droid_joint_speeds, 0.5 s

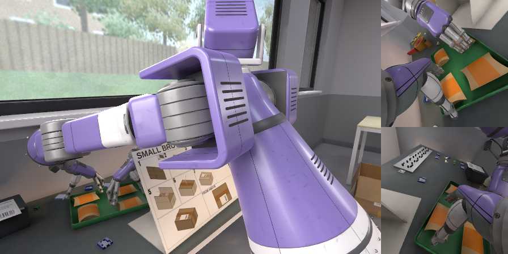R joints 113 22 -116 89 108 -31 -16, 457 40 47, -22 -1 -97, 29 95 -8, 96, tips 15 -12 123, 21 106 124, 4 106 126, -13 107 121. L joints 102 20 -95 37 125 -68 -105, 616 126 43, 15 3 -99, 29 95 8, 96, tips 15 13 123, 21 -106 124, 4 -107 125, -13 -107 122. Torso joints 408. Base. Camera -153 474 477, 59 -78 -22, -80 -61 2

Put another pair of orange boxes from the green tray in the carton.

[-0.09, -0.04, -0.02, -0.11, 0.05, 0.03, -0.13, 0.00, 0.000, 0.000, 0.000, 0.000, 0.000, 0.000, 0.000, 0.000, 0.000, 0.000, 0.000, 0.000, -0.05, -0.06, 0.01, -0.01, -0.03, 0.06, 0.02, 0.00, 0.000, 0.000, 0.000, 0.000, 0.000, 0.000, 0.000, 0.000, 0.000, 0.000, 0.000, 0.000, 0.001, 0.000, 0.000, 0.000]
